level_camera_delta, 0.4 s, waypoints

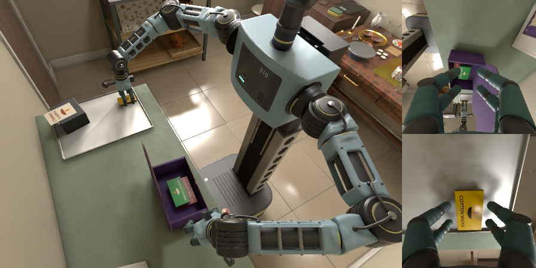R -309 896 859, 1 100 0, -46 0 89, 62, tips 19 -39 131, 19 39 131, -19 39 131, -19 -39 131. L 49 721 202, -23 91 36, -85 0 -53, 28, tips 19 22 131, 19 -22 131, -19 -22 131, -19 22 131. Base. Camera 1723, 5 81 59, 100 -7 0

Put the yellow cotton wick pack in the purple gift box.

R501507500500500501486t500509500i500491500m500491500r500509500 L500500500500500500501t500500500i500500500m500500500r500500500 B500500500
